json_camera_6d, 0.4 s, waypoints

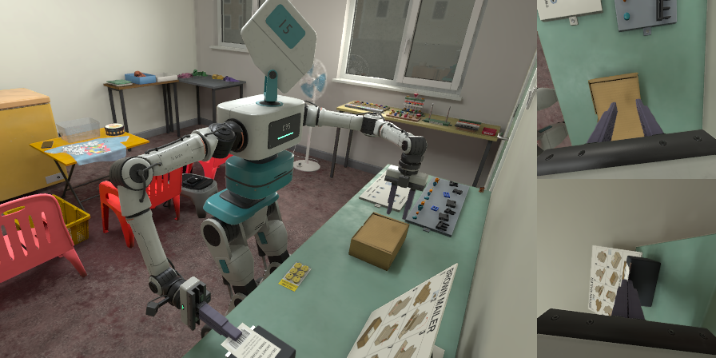R -78 366 758, 80 35 -48, -10 88 47, 0. L 467 123 1178, -5 90 43, 82 28 -50, 44. Base. Camera 1520, 5 -90 -44
{"right": {"position": [-0.078, 0.366, 0.758], "rotation": [-0.588, 0.330, -0.738, -0.097, 0.878, 0.470], "gripper": 0.000}, "left": {"position": [0.467, 0.123, 1.178], "rotation": [0.577, -0.331, 0.747, 0.815, 0.284, -0.504], "gripper": 0.044}, "base": [0.000, 0.000, 0.000]}

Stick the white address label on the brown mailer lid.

{"right": {"position": [-0.084, 0.305, 0.735], "rotation": [-0.589, 0.333, -0.736, -0.208, 0.818, 0.536], "gripper": 0.000}, "left": {"position": [0.467, 0.123, 1.178], "rotation": [0.577, -0.331, 0.747, 0.815, 0.284, -0.504], "gripper": 0.044}, "base": [0.000, 0.000, 0.000]}
